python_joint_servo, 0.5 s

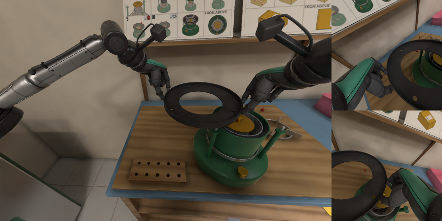R joints 90 51 -57 122 66 -90 77, 490 -100 261, 3 30 -95, 99 -12 0, 22, tips 13 21 124, 14 73 125, 6 44 74, -10 40 66, -19 34 61. L joints 97 61 -66 115 81 -74 54, 516 148 259, -3 -30 -95, -100 10 0, 21, tips 12 -21 124, 14 -72 125, 6 -43 74, -10 -40 66, -19 -34 60. Torso joints 220. Base. Head 17 29. Camera 156 27 463, 75 26 -60, 29 -96 -5
right.servo_j([1.566, 0.882, -0.992, 2.132, 1.160, -1.578, 1.349])
right.gripper.move(0.022)
right.move_thumb(0.013, 0.021, 0.124)
right.move_index(0.014, 0.073, 0.125)
right.move_middle(0.006, 0.044, 0.074)
right.move_ring(-0.010, 0.040, 0.066)
right.move_little(-0.019, 0.034, 0.061)
left.servo_j([1.694, 1.072, -1.160, 2.003, 1.412, -1.288, 0.951])
left.gripper.move(0.021)
left.move_thumb(0.012, -0.021, 0.124)
left.move_index(0.014, -0.072, 0.125)
left.move_middle(0.006, -0.043, 0.074)
left.move_ring(-0.010, -0.040, 0.066)
left.move_little(-0.019, -0.034, 0.060)
torso.move(0.220)
base.move(0.000, 0.000, 0.000)
head.move(0.301, 0.500)

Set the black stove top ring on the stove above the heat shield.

right.servo_j([1.466, 1.224, -0.888, 2.075, 1.422, -1.346, 0.907])
right.gripper.move(0.020)
right.move_thumb(0.015, 0.022, 0.124)
right.move_index(0.015, 0.070, 0.125)
right.move_little(-0.019, 0.035, 0.060)
left.servo_j([1.794, 0.763, -1.264, 2.057, 1.216, -1.432, 1.414])
left.move_thumb(0.015, -0.022, 0.125)
left.move_index(0.015, -0.071, 0.126)
left.move_middle(0.006, -0.044, 0.075)
torso.move(0.219)
